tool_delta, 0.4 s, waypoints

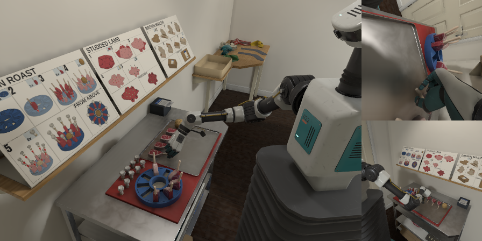R -35 848 979, -52 83 17, -16 10 -98, 9, tips 15 30 124, 15 63 126, 7 43 74, -10 40 66, -21 39 59. Base. Camera 884, 2 54 84, 100 -3 0

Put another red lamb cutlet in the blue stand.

R502500502500500500491t500508500i501492500m500500500r500500500l500500500 B500500500
